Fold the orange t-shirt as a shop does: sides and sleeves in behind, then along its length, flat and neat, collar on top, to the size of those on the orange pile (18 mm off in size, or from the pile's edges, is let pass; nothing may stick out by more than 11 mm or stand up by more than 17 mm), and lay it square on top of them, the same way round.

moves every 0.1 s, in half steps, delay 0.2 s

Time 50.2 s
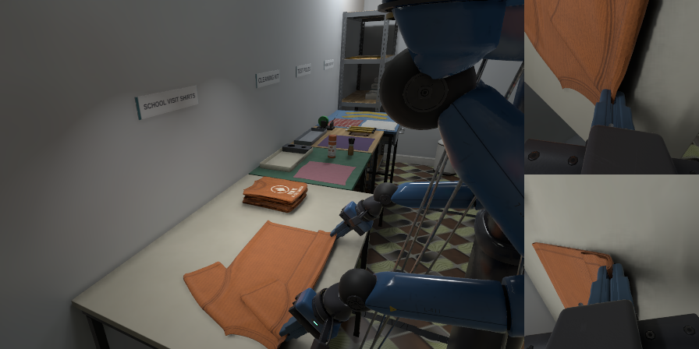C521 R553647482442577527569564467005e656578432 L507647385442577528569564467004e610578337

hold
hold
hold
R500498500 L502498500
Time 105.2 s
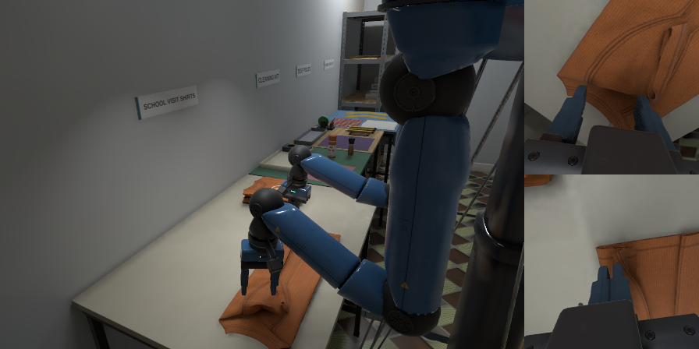C521 R519638498492600504590509457000e595602462 L491634403490600499599510510063e559602359

R492504504496500490500 L488504496500500492500
L494502496500500496500
R498500500500500498500 L496500498500500498500
L500500500
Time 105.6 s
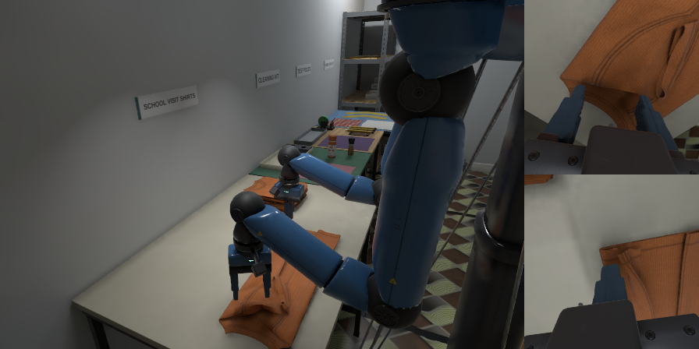C521 R517640499500600500590500457000e588601466 L488635402499600500600501510063e553602363

hold
hold
hold
hold
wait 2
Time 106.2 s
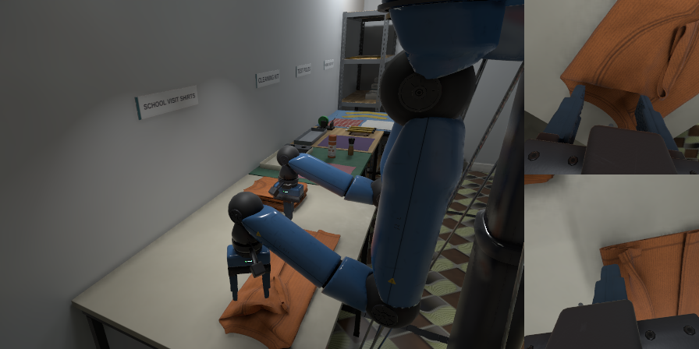C521 R517640498501600500590499457000e587601466 L488635402500600500600500510063e553602363

L500498500
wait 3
L500500500500500500461
R502502500 L502500502
L504502504
R500504500 L504502506
R500506500 L504504510
R500506500 L506506510
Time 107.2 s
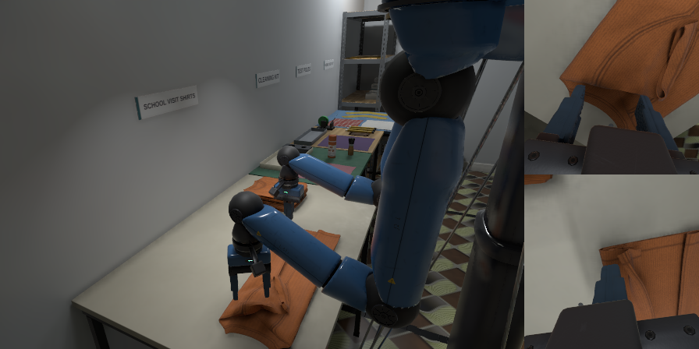C521 R517640499501600500590499457000e587601466 L488635403500600500600500510052e553602363

R500506500 L508508510
R498508500 L508508510
R498508500 L508510510
R500508500 L506514508
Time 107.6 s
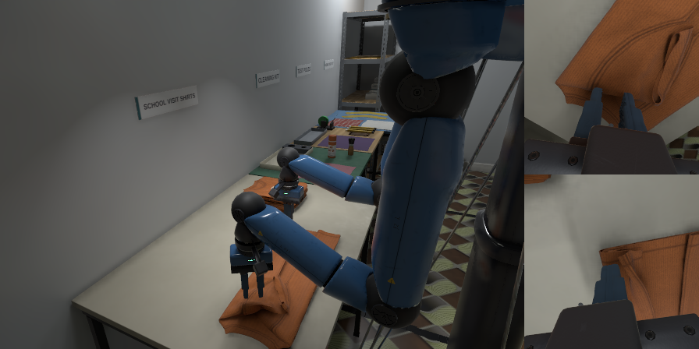C521 R517642499501600500590499457000e587601466 L489637405500600500600500510024e553602363

R500510500 L506516504
R500510500 L506518500
R500510500 L506518498
R500510500 L504518496
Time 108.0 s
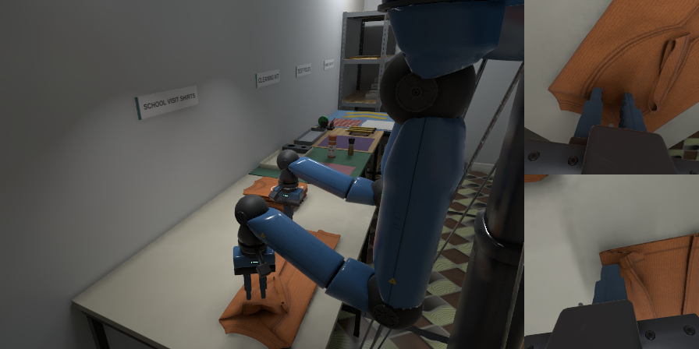C521 R517644499501600500590499457000e587601466 L491640406500600500600500510024e555602362

R500510500 L504518494
R500508500 L502516492
R500508500 L502514492
R500508500 L500512492
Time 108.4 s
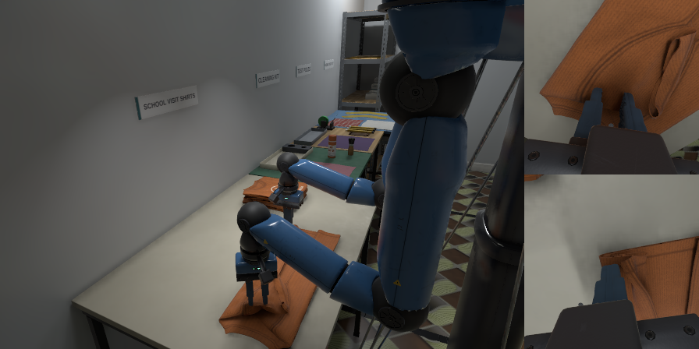C521 R517646499501600500590499457000e588601466 L492644405500600500600500510024e556602361

R498508500 L500512492
R498506500 L500510492
R500504500 L500508494
R500504500 L500506494
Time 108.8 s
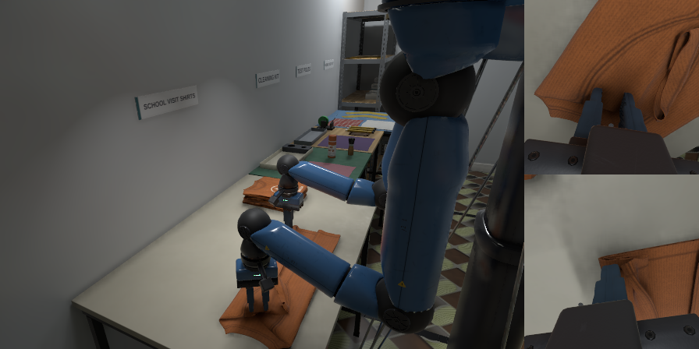C521 R517648499501600500590499457000e588601465 L492647404500600500600500510024e557602360

L502504496
R500502500 L500502498
L500502500
hold
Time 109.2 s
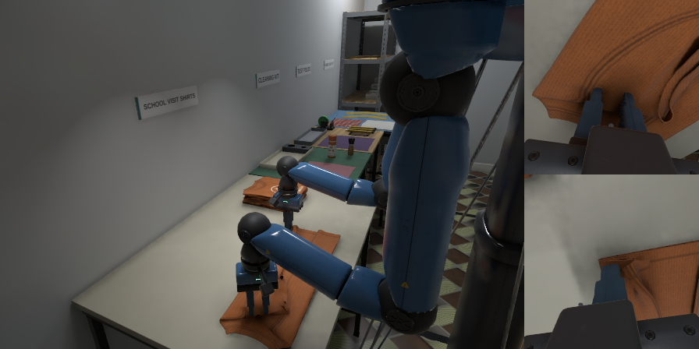C521 R517649499501600500590499457000e588601465 L492648402500600500600500510024e558602360

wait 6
L500502498
hold
R500502498 L500500500
R500504498
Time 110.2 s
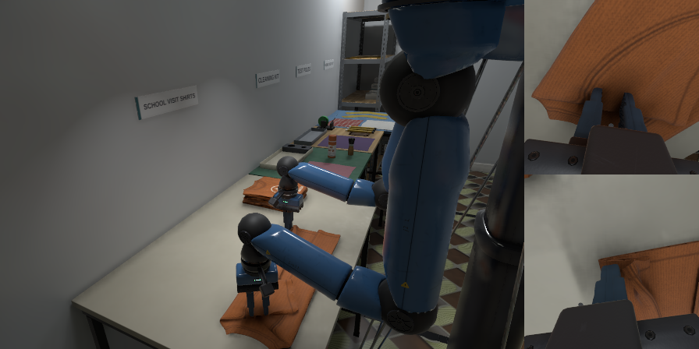C521 R517649499501600500590499457000e588601465 L492648402500600500600500510024e558602360

R500504500 L500502500
L500502500
R500502500 L500500500
hold
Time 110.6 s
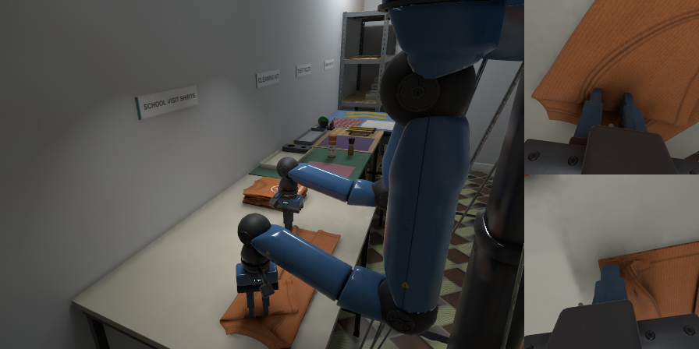C521 R517650499501600500590499457000e588601465 L492649402500600500600500510024e558602360

hold
L500502500
R502502500500500500510
R504502498500500500509
R504500498
R504500498 L500502500
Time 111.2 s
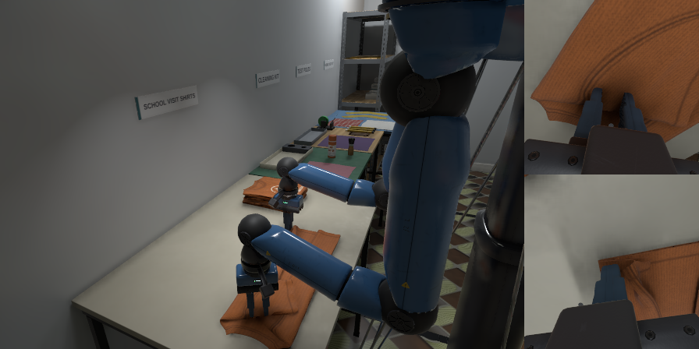C521 R517650498501600500590499457000e588601465 L492649402500600500600500510024e558602359

R504502498498500500508
R506502498
R506502498500500500500 L500502500
R506502498
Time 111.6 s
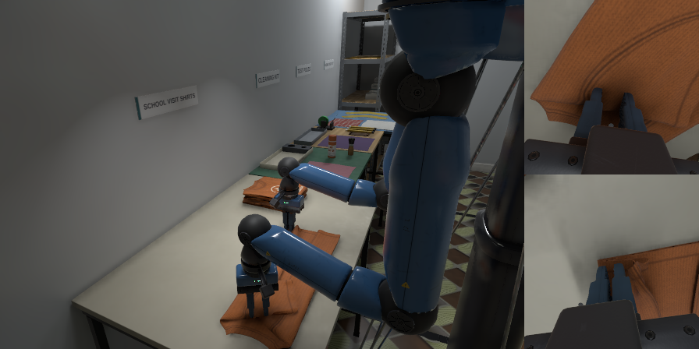C521 R517650498501600499590499457008e589601465 L492649402500600500600500510024e558602359

R504500496500500500511
R504500498 L500502500
R504500498
R504496498
